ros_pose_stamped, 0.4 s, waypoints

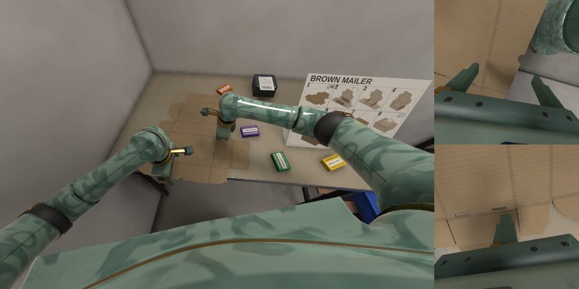R 494 -84 817, 9 17 -98, 97 -23 5, 0. L 369 118 836, 7 -1 -100, -97 22 -7, 104. Base. Camera 133 -13 1359, 51 -9 -85, -17 -98 0
right_pose: {position: {x: 0.4941, y: -0.0840, z: 0.8175}, orientation: {x: -0.780, y: -0.618, z: -0.091, w: 0.040}}
right_gripper: {position: 0.0000}
left_pose: {position: {x: 0.3692, y: 0.1181, z: 0.8365}, orientation: {x: -0.622, y: 0.782, z: -0.028, w: 0.024}}
left_gripper: {position: 0.1040}
base: {forward: 0.0000, left: 0.0000, turn_left: 0.000}

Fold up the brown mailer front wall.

right_pose: {position: {x: 0.5964, y: -0.0288, z: 0.8154}, orientation: {x: -0.780, y: -0.618, z: -0.089, w: 0.039}}
left_pose: {position: {x: 0.3693, y: 0.1185, z: 0.8362}, orientation: {x: -0.622, y: 0.782, z: -0.029, w: 0.023}}
base: {forward: 0.0000, left: 0.0002, turn_left: 0.000}
